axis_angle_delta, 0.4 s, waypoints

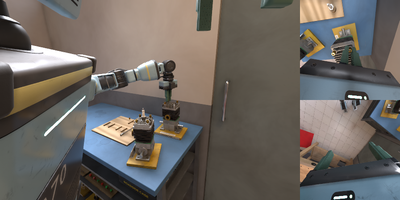R 357 -75 534, 0 0 -100, 0 100 0, 110. L 465 615 213, 0 1 -100, 90 44 0, 9. Base. Camera 236 -255 489, 12 95 -30, 99 -14 -4

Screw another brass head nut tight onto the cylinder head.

right position: 0.0 0.0 0.0
left position: 0.1 -0.1 0.0; rotation: -0.04 0.01 -1.00 13.9; gripper: 0.0
base: 0.0 0.0 0.0
